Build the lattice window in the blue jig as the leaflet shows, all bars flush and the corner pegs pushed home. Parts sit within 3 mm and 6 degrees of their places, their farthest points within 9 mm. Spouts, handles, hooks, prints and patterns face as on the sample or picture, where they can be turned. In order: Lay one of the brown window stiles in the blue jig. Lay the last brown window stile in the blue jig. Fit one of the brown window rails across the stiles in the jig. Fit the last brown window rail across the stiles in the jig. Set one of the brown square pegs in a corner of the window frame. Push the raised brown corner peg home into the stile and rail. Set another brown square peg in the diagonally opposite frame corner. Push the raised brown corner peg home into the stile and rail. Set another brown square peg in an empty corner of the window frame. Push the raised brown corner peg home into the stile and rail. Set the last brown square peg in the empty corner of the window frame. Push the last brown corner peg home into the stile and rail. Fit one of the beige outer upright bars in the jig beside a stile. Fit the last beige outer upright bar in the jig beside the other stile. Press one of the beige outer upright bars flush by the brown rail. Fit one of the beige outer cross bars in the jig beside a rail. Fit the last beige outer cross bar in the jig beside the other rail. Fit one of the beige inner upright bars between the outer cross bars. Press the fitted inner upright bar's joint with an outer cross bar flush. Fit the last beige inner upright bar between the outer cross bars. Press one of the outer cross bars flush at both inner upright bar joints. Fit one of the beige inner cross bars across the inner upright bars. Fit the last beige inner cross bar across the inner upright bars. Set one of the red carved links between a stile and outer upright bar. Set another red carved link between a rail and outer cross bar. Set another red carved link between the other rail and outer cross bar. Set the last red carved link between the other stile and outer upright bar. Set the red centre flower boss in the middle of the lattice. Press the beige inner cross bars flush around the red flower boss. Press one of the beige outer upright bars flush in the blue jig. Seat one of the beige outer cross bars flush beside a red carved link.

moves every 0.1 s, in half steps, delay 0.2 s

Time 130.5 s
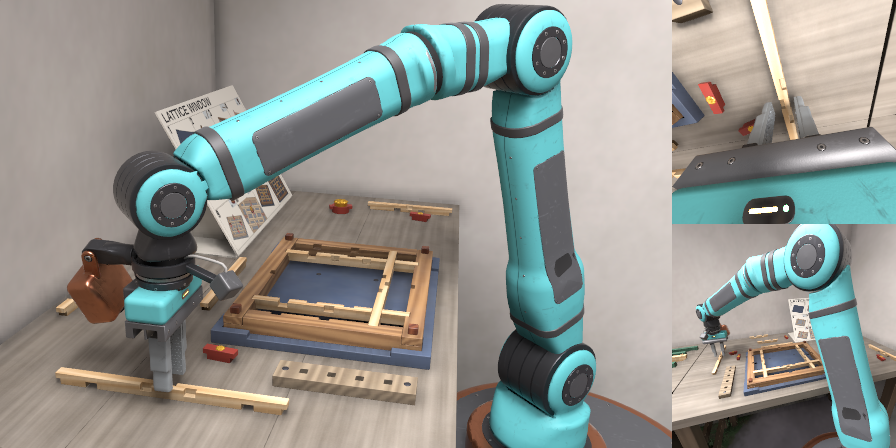C518 R454610425500600500481501402029

hold
hold
hold
R504496502499500502472
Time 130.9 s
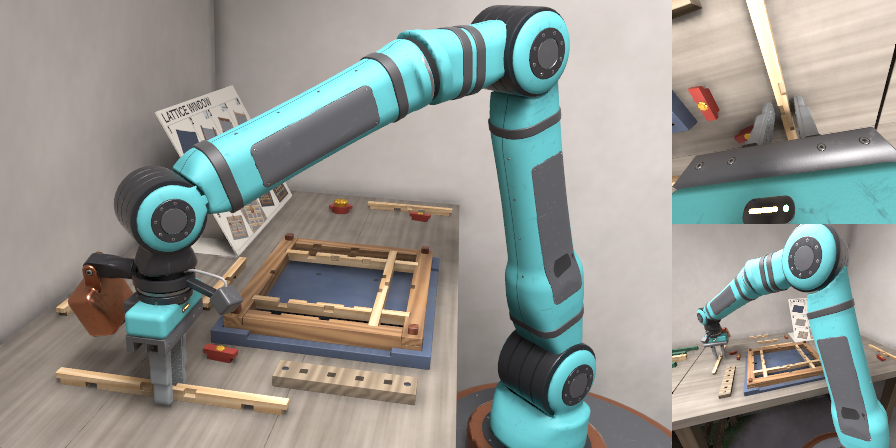C518 R454614425500600500481500402029

hold
hold
hold
hold
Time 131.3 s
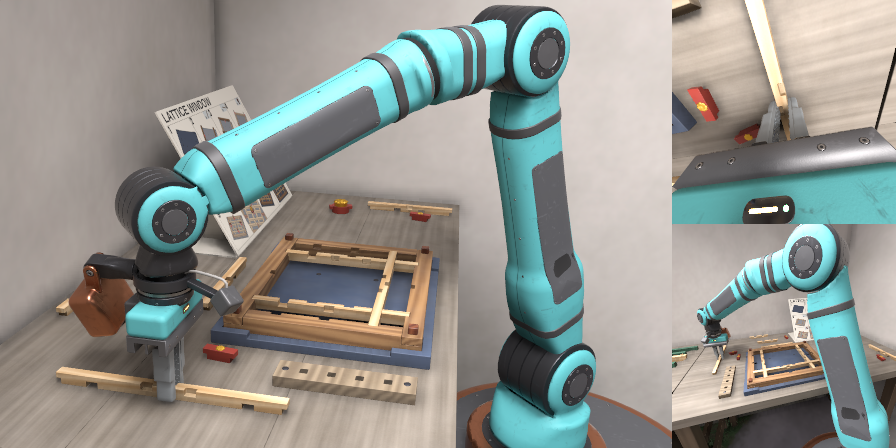C518 R454615425500600500481500402014

hold
R501472503
R502446505500498500500
R510416520500488500500
R521408544500474500500
R536420573500456500500
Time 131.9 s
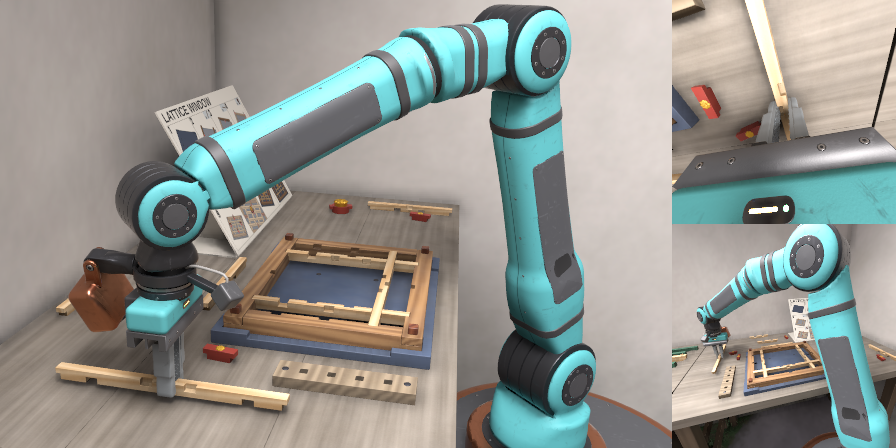C518 R454612425500600500482500402014

R548442599500442500500
R555468616500434500500
R557482621500430500500
R557490621500428500500
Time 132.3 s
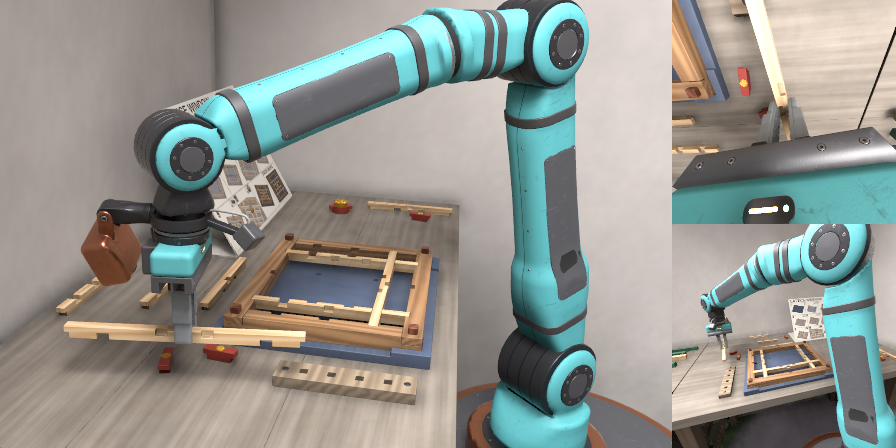C518 R459599434500600500502500400014

R557494621500428500500
R557496621500428500500
R559498622502428501500
R559498622502428501500
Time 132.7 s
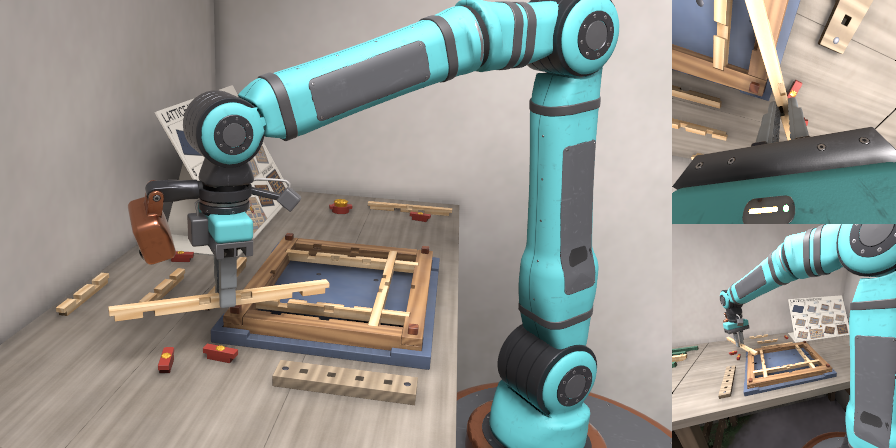C518 R468597454500600499542500409014

R559498622502428501500
R559498622501428498500
R557502621501428498500
R557508617501428498500
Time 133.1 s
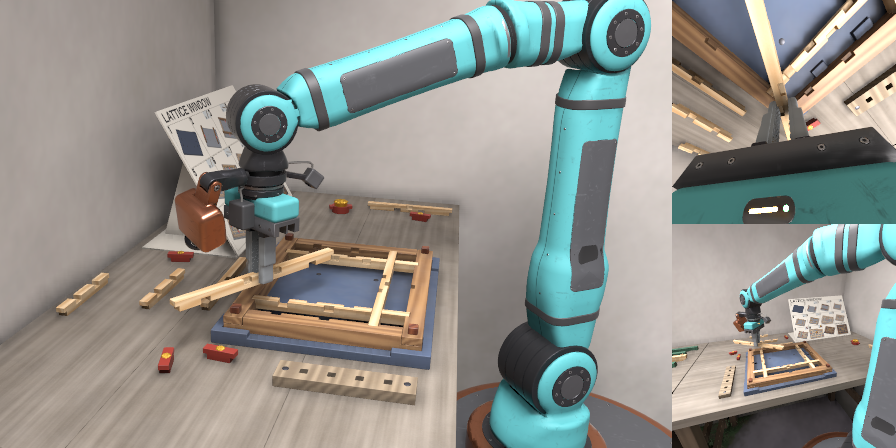C518 R477597474499600499575500434014

R552516608502434501500
R538528578502452501500
R522540546502474501500
R507534517
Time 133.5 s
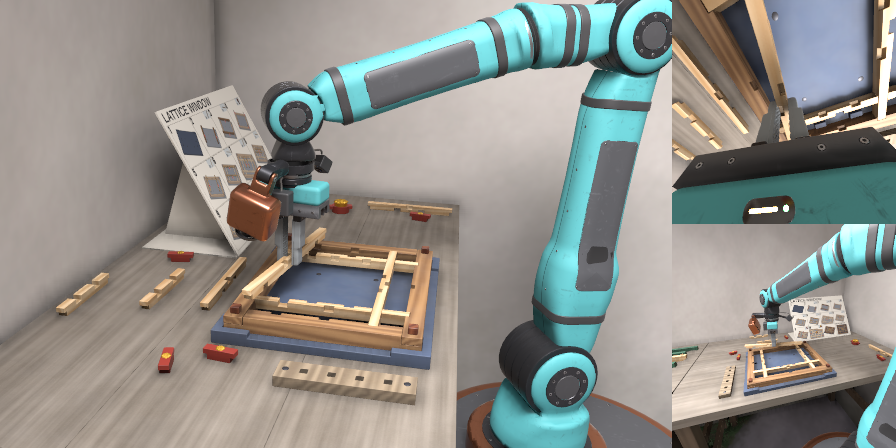C518 R487598494500600499595500470014

R503520504
hold
R503498499
hold
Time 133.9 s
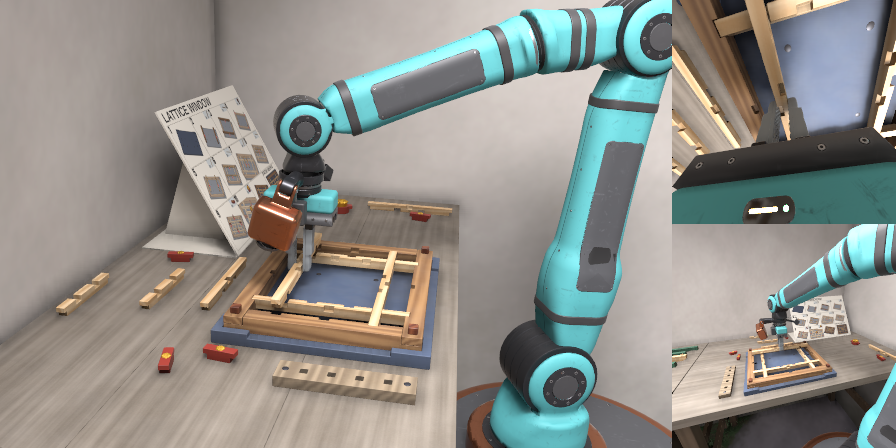C518 R489604500500600500598500481014

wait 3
R500498500
hold
R501500498
hold
R503498499
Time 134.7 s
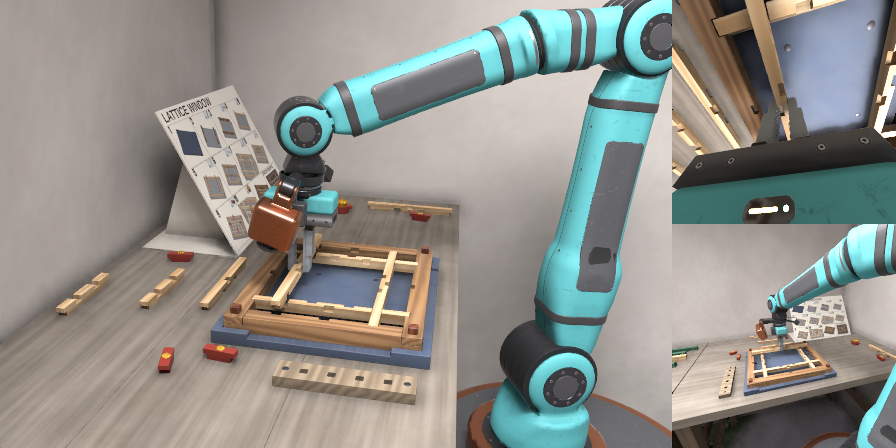C518 R489604499500600500598500481014

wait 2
R502500501
R502502501
R502506501
R502508501
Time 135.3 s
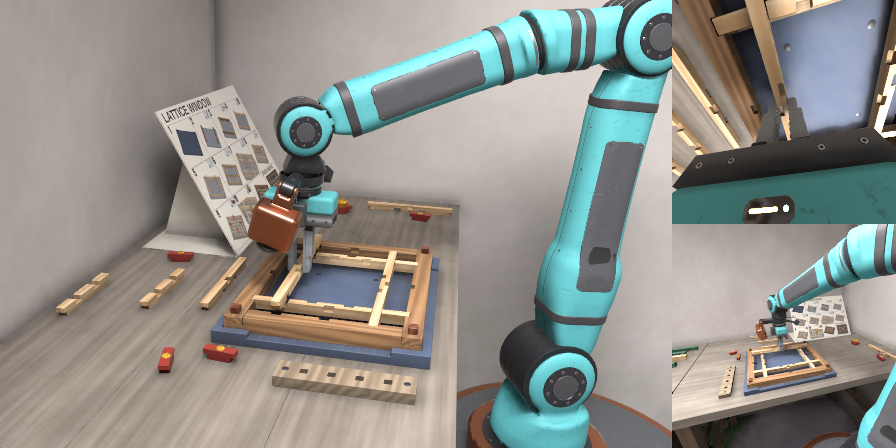C518 R489604499500600500598500481014

R502510501
R502512501
R503512499
R503512499
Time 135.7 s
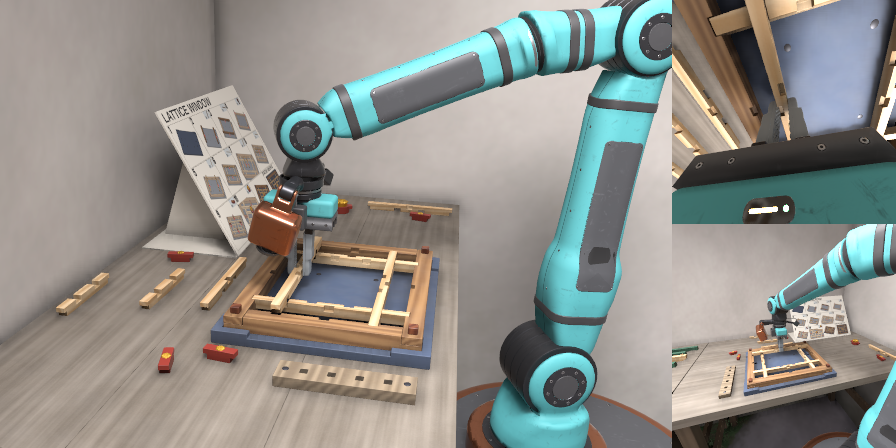C518 R489606499500600500598500481014

R503514499
R502514501
R502514501
R502514501
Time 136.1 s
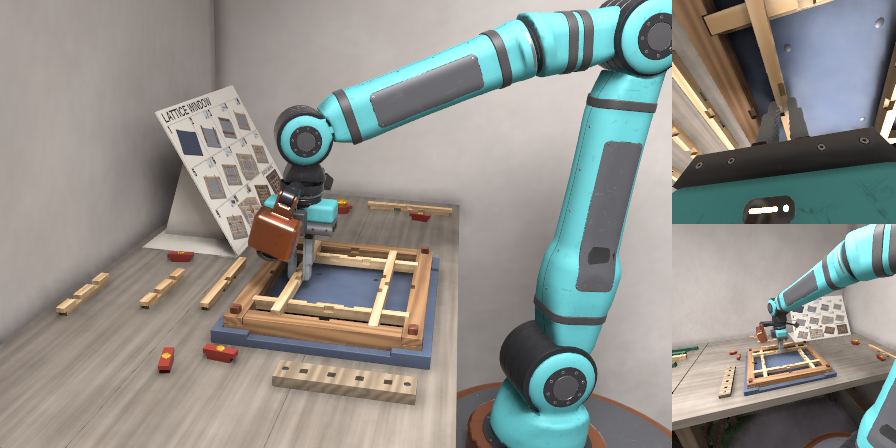C518 R489607499500600500598500481014

R502512501500500500500
hold
hold
R502504501500500500510
